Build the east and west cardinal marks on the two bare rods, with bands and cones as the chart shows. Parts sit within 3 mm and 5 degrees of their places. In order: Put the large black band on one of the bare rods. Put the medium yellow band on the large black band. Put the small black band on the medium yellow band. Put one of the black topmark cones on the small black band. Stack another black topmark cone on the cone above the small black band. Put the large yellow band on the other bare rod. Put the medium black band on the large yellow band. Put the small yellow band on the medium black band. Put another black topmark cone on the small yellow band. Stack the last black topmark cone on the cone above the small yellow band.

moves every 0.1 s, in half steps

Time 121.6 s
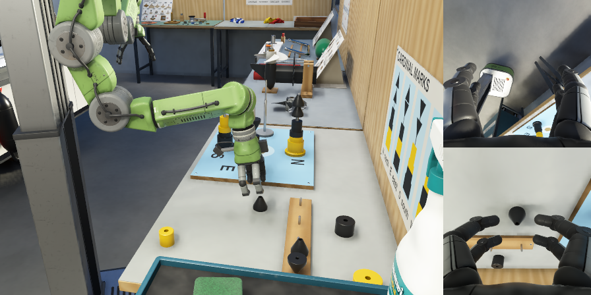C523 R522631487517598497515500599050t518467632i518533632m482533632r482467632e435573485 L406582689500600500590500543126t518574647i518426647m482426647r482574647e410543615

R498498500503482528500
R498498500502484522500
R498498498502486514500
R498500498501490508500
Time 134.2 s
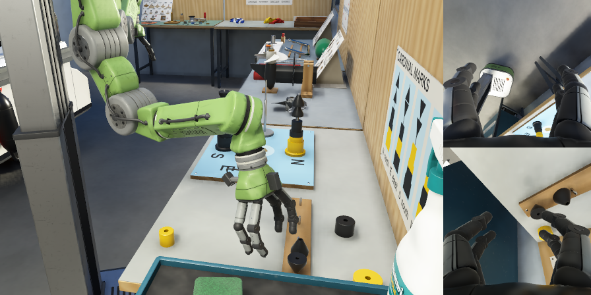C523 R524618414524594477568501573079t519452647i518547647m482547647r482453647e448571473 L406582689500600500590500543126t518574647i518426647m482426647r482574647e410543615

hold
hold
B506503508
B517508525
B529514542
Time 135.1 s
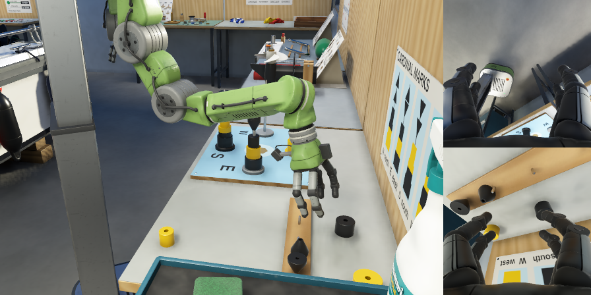C523 R559618452527594481554502584079t519452647i518547647m482547647r482453647e472571495 L394583701500600500582501558126t518574647i518426647m482426647r482574647e410543628

hold
hold
hold
hold
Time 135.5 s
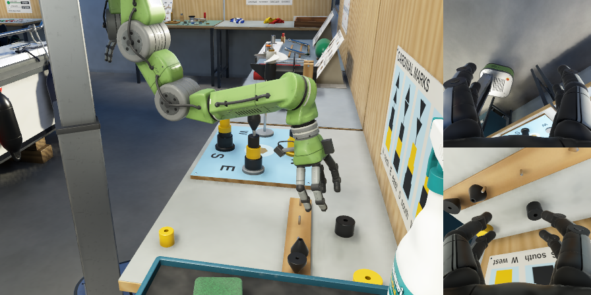C523 R558618453528594482553500585079t519452647i518547647m482547647r482453647e473571497 L390581699501600501581499559126t518574647i518426647m482426647r482574647e409542629

hold
hold
hold
hold
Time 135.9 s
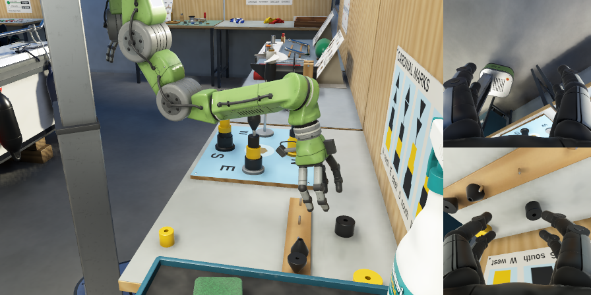C523 R560618454527594482553501585079t519452647i518547647m482547647r482453647e474571497 L392582701500600500581500559126t518574647i518426647m482426647r482574647e409543629

hold
hold
R503504476500504498500
R511508455498508498500 L502500500
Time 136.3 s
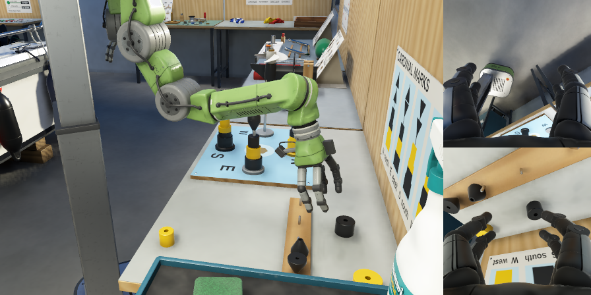C523 R560618452528594482554500584079t519452647i518547647m482547647r482453647e474571497 L391582700500600500581500559126t518574647i518426647m482426647r482574647e409543629

R515512433498516498500
R517514415496524496500
R516516403495528493500
R515514401495530491500
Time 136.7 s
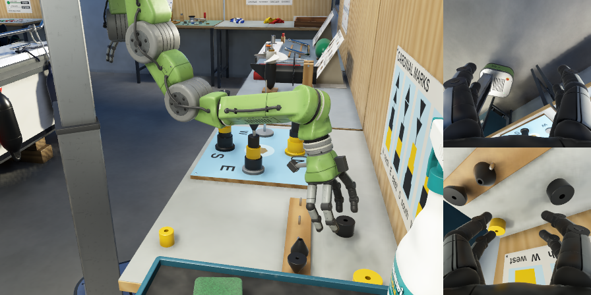C523 R564622435527593475566501575079t519452647i518547647m482547647r482453647e481569490 L392582701500600500581500559126t518574647i518426647m482426647r482574647e409543629

R514514403495528493500
R514514411495526493500
R512510429494522495500
R507506450496516498500
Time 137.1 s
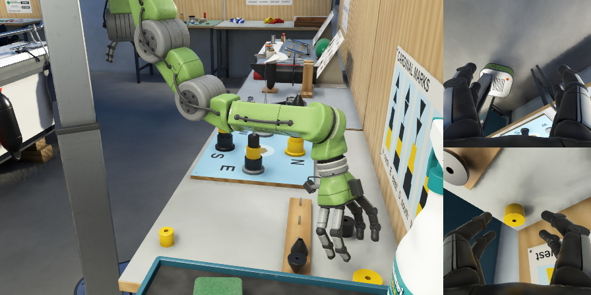C523 R567625416525591468579499561079t519452647i518547647m482547647r482453647e489565481 L392582700500600500581500559126t518574647i518426647m482426647r482574647e409543629

R503502474
hold
hold
hold
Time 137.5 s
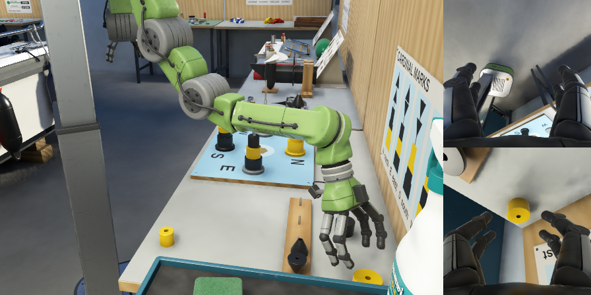C523 R567625412525591466581500558079t519452647i518547647m482547647r482453647e490564480 L392582700500600500581500559126t518574647i518426647m482426647r482574647e409543629

hold
hold
R500498502
hold
hold
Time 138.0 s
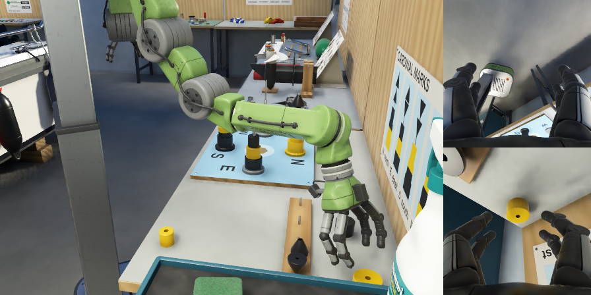C523 R568625413525591466581500558079t519452647i518547647m482547647r482453647e490564480 L392582700500600500581500559126t518574647i518426647m482426647r482574647e409543629

hold
R505518494t500502500i500497500m500497500r500502500
R511536487t500508499i500488499m500488499r500512499
R509552489t500502500i500497500m500497500r500503500
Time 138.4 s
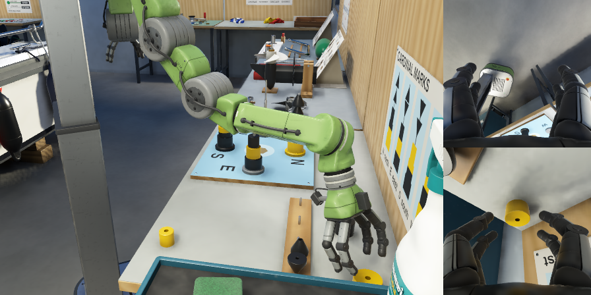C523 R569630411525591466581500558068t519457646i518541646m482541646r482459646e492563478 L392582701500600500581500559126t518574647i518426647m482426647r482574647e409543629

R505560494i500502500m500502500r500499500
R500552498
R498536500
R498518502
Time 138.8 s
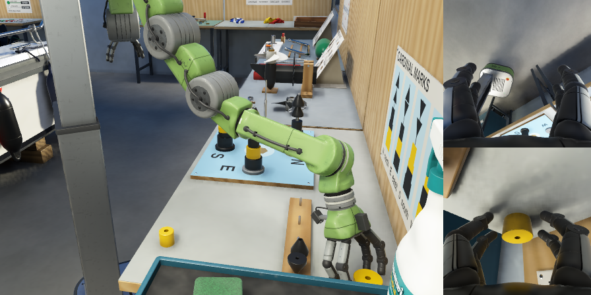C523 R570640411524591466581500558074t519455647i518545647m482545647r482455647e495562476 L392582700500600500581500559126t518574647i518426647m482426647r482574647e409543629

R498504500
hold
hold
Rt500502500i500497500m500497500r500503500
Rt500508500i500492500m500492500r500508500
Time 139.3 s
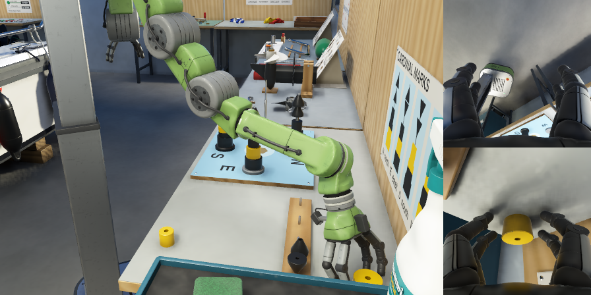C523 R570641411525591466581500558074t519455647i518545647m482545647r482455647e495562476 L392582700500600500581500559126t518574647i518426647m482426647r482574647e409543629

Rt500512500i500488500m500488500r500512500
Rt500512500i500488500m500488500r500512500
Rt500504499i500493499m500493499r500507499
Rt500514496i500479495m500479495r500521495
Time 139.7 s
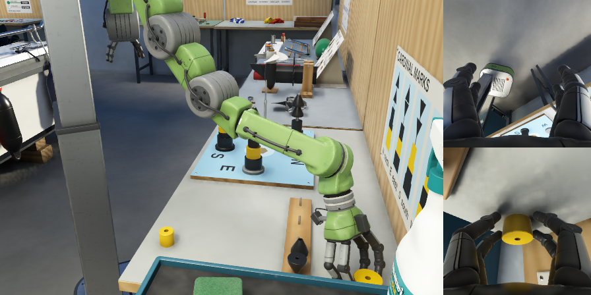C523 R570641411525591466581500558050t519467647i518533647m482534647r482466647e495562476 L392582700500600500581500559126t518574647i518426647m482426647r482574647e409543629

Rt500522493i500468489m500467489r500533489
Rt500521493i500471489m500466488r500534488
R498496500t500491503i500514504m500498500r500501500
R498482500t500483506m500498501r500501501
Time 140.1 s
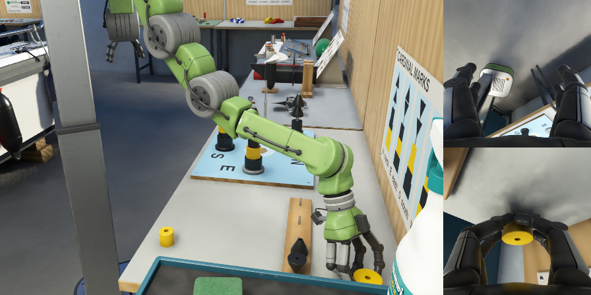C523 R570641411525591466581500558006t519485641i518507639m482532646r482468646e495562476 L392582700500600500581500559126t518574647i518426647m482426647r482574647e409543629

R498466504
R496458516500496500500i500510502r500503500
R493456529500492500500m500496500r500504500
R490460537500492500500m500495499r500505499
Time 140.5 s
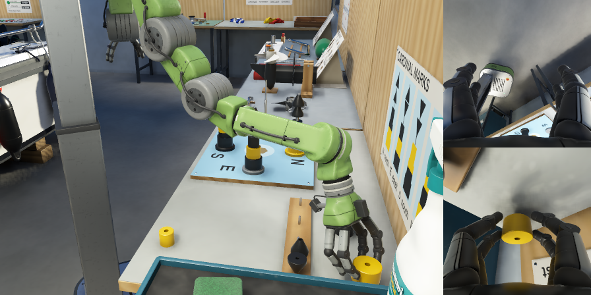C523 R569634413525591466580500560044t519470647i518530646m482533647r482466647e491564480 L392582700500600500581500559126t518574647i518426647m482426647r482574647e409543629

R490470539500494500500r500506499
R493484523500496500500m500494499
R497494508r500506499
Rr500507499
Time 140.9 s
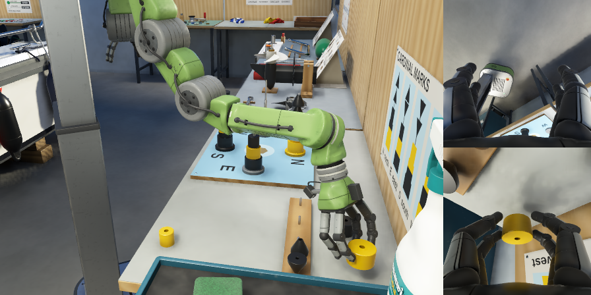C523 R568628420527591467578500563045t519470647i518530646m482533647r482467647e488566483 L392582701500600500581500559126t518574647i518426647m482426647r482574647e409543629

Rm500493499
Rr500508498
Rm500492498
R497496506r500508498
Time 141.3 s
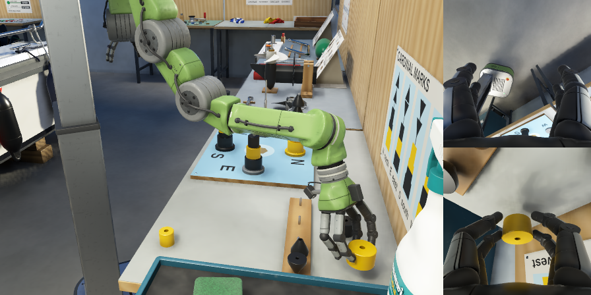C523 R568629420527591467578500563045t519470647i518530646m482533647r482468647e488566483 L392582700500600500581500559126t518574647i518426647m482426647r482574647e409543629

R493482531500494500500m500491498r500508498
R487468561500490500500r500509498
R483460583500486500500m500491498
R482458597500486500500r500510498
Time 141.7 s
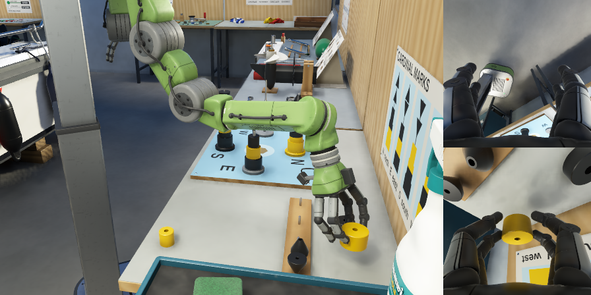C523 R566624428528591469574500567045t519470647i518530646m482533647r482467647e482569490 L392582700500600500581500559126t518574647i518426647m482426647r482574647e409543629

R481458603500486500500m500490498
R481458603500484500500
R481460601500484500500m500489498r500511498
R481460601502484500500
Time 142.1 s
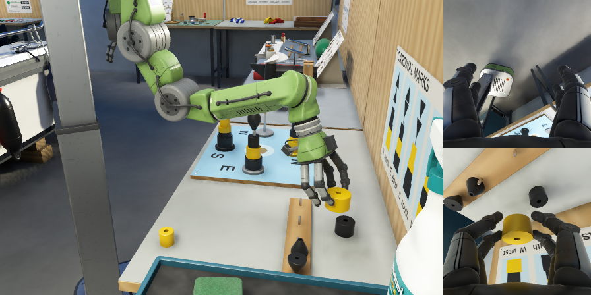C523 R562614453532590472565500576045t519470647i518530646m482532647r482468647e471572499 L392582701500600500581500559126t518574647i518426647m482426647r482574647e409543629

R483458601502484500500
R483458601502484500500m500488498r500512498
R483458601502484500500
R481458601502486500500
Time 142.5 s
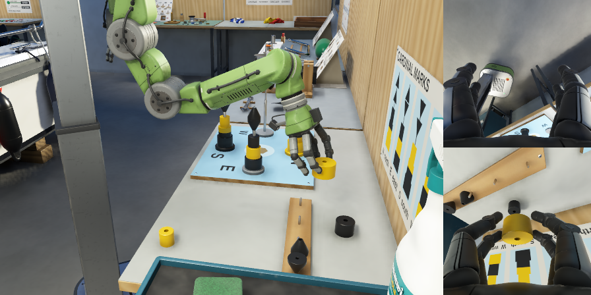C523 R558605475536590476556500583045t519470647i518530646m482532647r482468647e464572504 L392582701500600500581500559126t518574647i518426647m482426647r482574647e409543629

R481458601502486502500m500487498r500513498
R481458601502484502500
R481458601502484500500
R481458601502484500500m500486497r500514497
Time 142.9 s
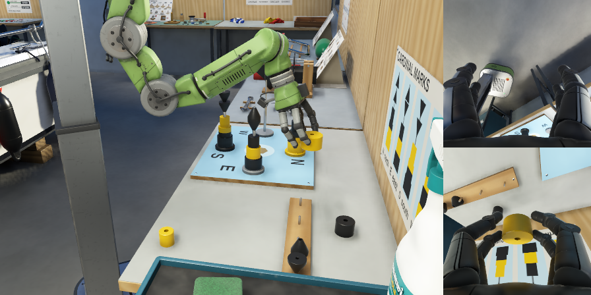C523 R554596497538590480547500588045t519470647i518530646m482532647r482468647e460570506 L392582701500600500581500559126t518574647i518426647m482426647r482574647e409543629

R479458600500484500500
R477458600500484500500
R477458600502484500500m500485497
R477460600502484502500r500515497
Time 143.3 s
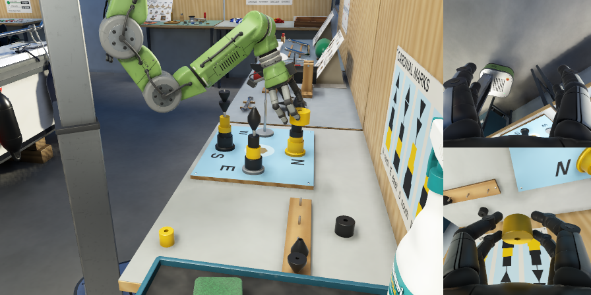C523 R550588517540590483538500593045t519470647i518530646m482532647r482468647e461568507 L392582701500600500581500559126t518574647i518426647m482426647r482574647e409543629

R477464602502484502500
R479466604502484500500m500484496
R479468604502484500500r500516497
R479472604502484500500
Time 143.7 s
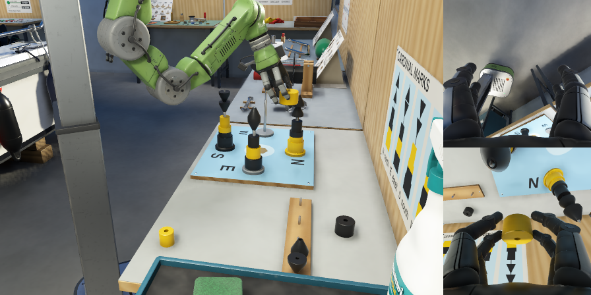C523 R544580542541590489526501597045t519470647i518530646m482532647r482468647e465564512 L392582701500600500581500559126t518574647i518426647m482426647r482574647e409543629

R479476604502484500500m500484496
R481480607502484500500r500517496
R483486607502484502500m500483496
R483490607502484502500
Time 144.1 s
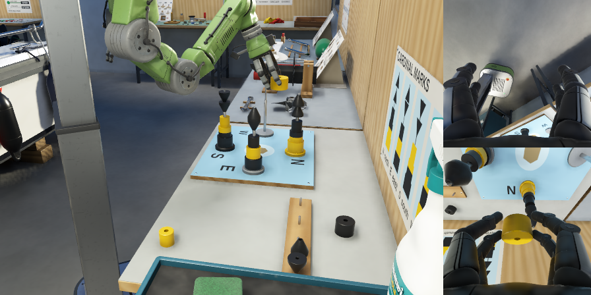C523 R541576563542590493516501599045t519470647i518530646m482532647r482468647e470561521 L392582701500600500581500559126t518574647i518426647m482426647r482574647e409543629

R485496607502484500500r500518496
R488500609502484498500
R489504607502484500500r500518495
R491506608502484500500m500482495r500519495
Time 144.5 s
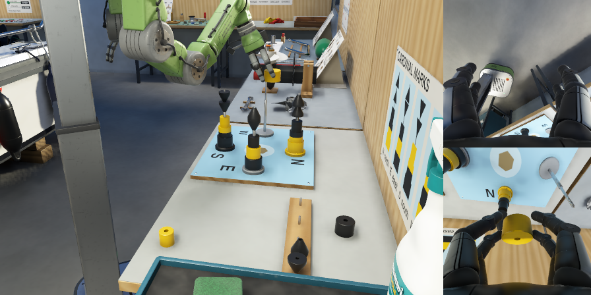C523 R537576589542591497504501600045t519470647i518530646m482532647r482468647e475558535 L392582701500600500581500559126t518574647i518426647m482426647r482574647e409543629

R493510608504484500500
R493512604504486500500
R493510586502488498500r500519495
R495506562502490498500m500481495
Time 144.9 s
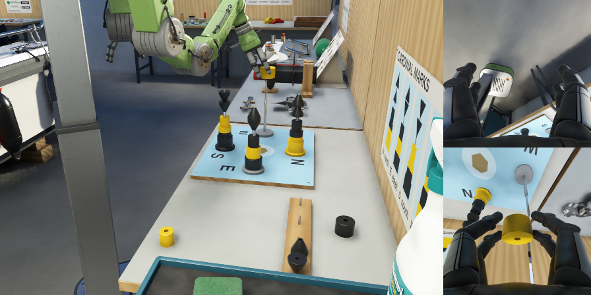C523 R536579611542591501494501600045t519470647i518530646m482532647r482468647e478555548 L392582701500600500581500559126t518574647i518426647m482426647r482574647e409543629

R497502532r500520495
R499498508504496500500
hold
Rm500480495
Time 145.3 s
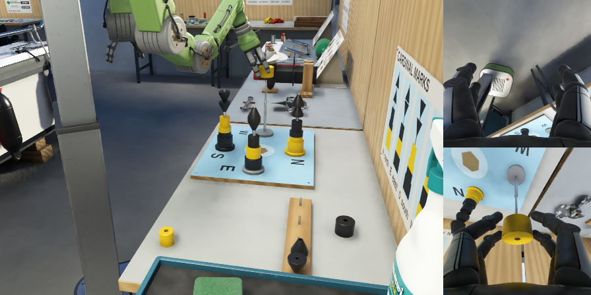C523 R536580616542591504491500600045t519470647i518530646m482532647r482468647e478554550 L392582701500600500581500559126t518574647i518426647m482426647r482574647e409543629

hold
Rr500521494
R500498496
Rm500479495
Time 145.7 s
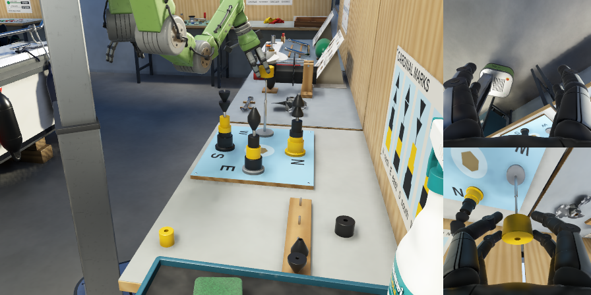C523 R536580616542591504491500600045t519470647i518530646m482532647r482468647e478554550 L392582701500600500581500559126t518574647i518426647m482426647r482574647e409543629

Rr500521494
hold
Rr500522494
Rm500478494
R498500498
R498506498
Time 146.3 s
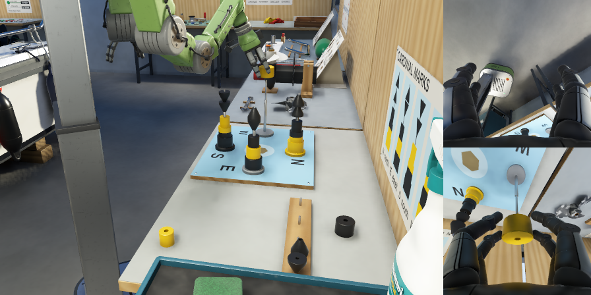C523 R536580616542591504491500600045t519470647i518530646m482532647r482468647e478554550 L392582701500600500581500559126t518574647i518426647m482426647r482574647e409543629

R498512496
R498518496m500477494
R498528496r500523494
R498538498
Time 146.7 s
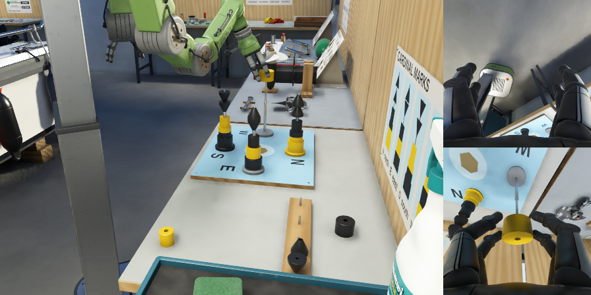C523 R536584616542591504491500600045t519470647i518530646m482532647r482468647e478556549 L392582701500600500581500559126t518574647i518426647m482426647r482574647e409543629

R498548498
R498556498m500476493r500523493
R498562496
R498564496
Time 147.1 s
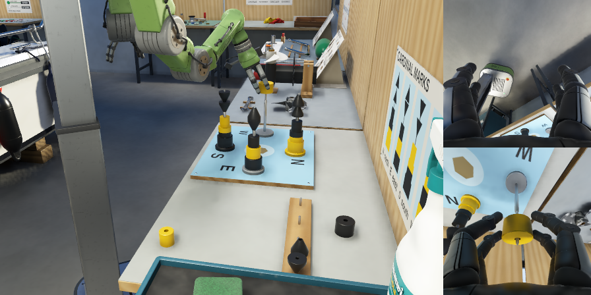C523 R536596616542591504491500600045t519470647i518530646m482532647r482468647e476560546 L392582701500600500581500559126t518574647i518426647m482426647r482574647e409543629

R498568498r500524493
R498574498m500475493
R498582498
R498588498
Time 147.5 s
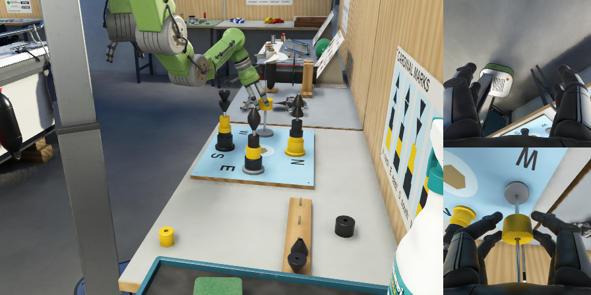C523 R536613616542591504491500600045t519470647i518530646m482532647r482468647e475563544 L392582701500600500581500559126t518574647i518426647m482426647r482574647e409543629

R498588498
R498580498m500474493
R498564498r500525493
R498546496
